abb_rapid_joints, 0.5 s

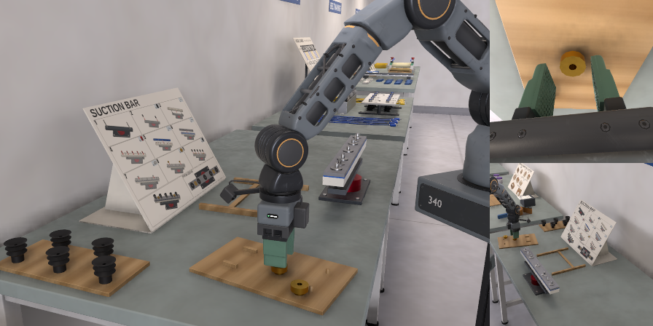R joints 4 47 93 0 40 39, 556 -38 47, 0 0 -100, -69 -73 0, 42. Torso joints 541. Base. Camera 927 611 416, -41 -87 -27, -91 42 0
MoveAbsJ [4.5,47.3,92.8,0.3,40.0,38.5], vmax, fine, tool0;
g_MoveTo 42.1;
Set_torso [540.6];
Set_base [0.0,0.0,0.0];

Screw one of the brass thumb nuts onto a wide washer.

MoveAbsJ [4.7,49.1,92.7,0.4,38.2,38.3], vmax, fine, tool0;
Set_base [0.0,-0.1,0.0];
